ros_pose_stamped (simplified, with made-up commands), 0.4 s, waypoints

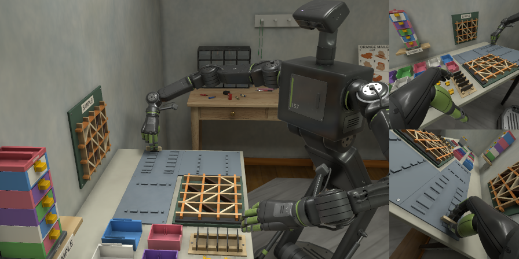R 456 -541 29, 5 5 -100, 60 79 7, 3, tips 15 37 124, 24 55 126, 6 55 125, -9 36 62, -21 40 53. L 534 270 146, -26 -46 -85, -70 70 -16, 96, tips 15 12 123, 21 -106 124, 4 -106 125, -13 -107 122, -28 -104 102. Base. Camera 1103 816 731, -50 -78 -38, -84 54 -2
right_pose: {position: {x: 0.4565, y: -0.5410, z: 0.0294}, orientation: {x: 0.320, y: 0.947, z: 0.031, w: 0.016}}
right_gripper: {position: 0.0030}
right_thumb: {thumb_x: 0.0148, thumb_y: 0.0368, thumb_z: 0.1239}
right_index: {index_x: 0.0245, index_y: 0.0545, index_z: 0.1256}
right_middle: {middle_x: 0.0057, middle_y: 0.0551, middle_z: 0.1250}
right_ring: {ring_x: -0.0095, ring_y: 0.0355, ring_z: 0.0621}
right_little: {little_x: -0.0209, little_y: 0.0400, little_z: 0.0534}
left_pose: {position: {x: 0.5336, y: 0.2701, z: 0.1461}, orientation: {x: 0.349, y: -0.895, z: 0.174, w: 0.215}}
left_gripper: {position: 0.0960}
left_thumb: {thumb_x: 0.0151, thumb_y: 0.0120, thumb_z: 0.1231}
left_index: {index_x: 0.0211, index_y: -0.1057, index_z: 0.1242}
left_middle: {middle_x: 0.0040, middle_y: -0.1062, middle_z: 0.1253}
left_ring: {ring_x: -0.0125, ring_y: -0.1069, ring_z: 0.1215}
left_little: {little_x: -0.0281, little_y: -0.1044, little_z: 0.1022}
base: {forward: 0.0000, left: 0.0000, turn_left: 0.000}

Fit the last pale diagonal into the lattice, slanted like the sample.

right_pose: {position: {x: 0.4558, y: -0.5161, z: 0.0598}, orientation: {x: 0.324, y: 0.945, z: 0.033, w: 0.013}}
right_gripper: {position: 0.0000}
right_thumb: {thumb_x: 0.0169, thumb_y: 0.0526, thumb_z: 0.1183}
right_index: {index_x: 0.0216, index_y: 0.0472, index_z: 0.1224}
right_middle: {middle_x: 0.0053, middle_y: 0.0472, middle_z: 0.1212}
right_ring: {ring_x: -0.0096, ring_y: 0.0362, ring_z: 0.0616}
right_little: {little_x: -0.0207, little_y: 0.0400, little_z: 0.0532}
left_pose: {position: {x: 0.5333, y: 0.2710, z: 0.1460}, orientation: {x: 0.349, y: -0.895, z: 0.174, w: 0.215}}
base: {forward: -0.0001, left: -0.0004, turn_left: 0.001}
